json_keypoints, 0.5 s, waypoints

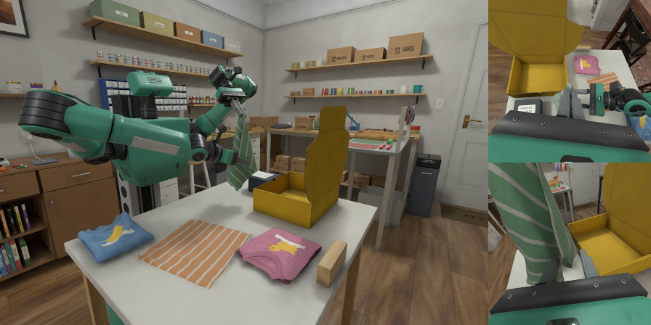R 555 83 186, 21 91 -37, 97 -22 2, 39. L 520 116 366, 69 -16 -70, -23 -97 1, 2. Base. Camera 1094 -590 401, -60 76 -25, 78 62 0
{"right": {"points": [529.3, -26.0, 229.8, 525.9, 89.3, 185.4, 583.9, 76.1, 186.3]}, "left": {"points": [437.2, 135.3, 450.1, 517.7, 104.9, 365.7, 522.7, 126.3, 365.6]}, "base": [0.0, 0.0, 0.000]}

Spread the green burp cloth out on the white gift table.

{"right": {"points": [528.0, -24.4, 229.8, 535.5, 88.4, 185.5, 571.8, 80.1, 186.1]}, "left": {"points": [437.2, 134.6, 450.1, 517.9, 104.8, 365.8, 522.5, 124.8, 365.7]}, "base": [-0.6, 0.8, 0.000]}
